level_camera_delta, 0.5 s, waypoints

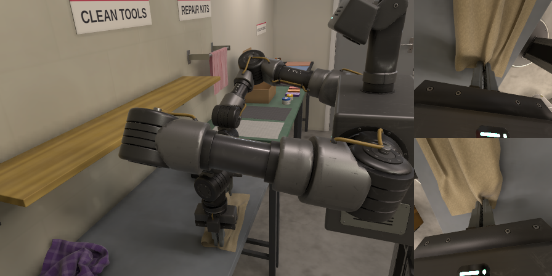R 33 622 970, -2 100 -9, -97 1 24, 3. L -11 621 710, 3 100 8, 97 -1 -24, 5. Base. Camera 637, -3 38 92, 100 8 0

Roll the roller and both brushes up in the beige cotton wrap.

R505478497498502493497 L495479499498504493502 B500500501
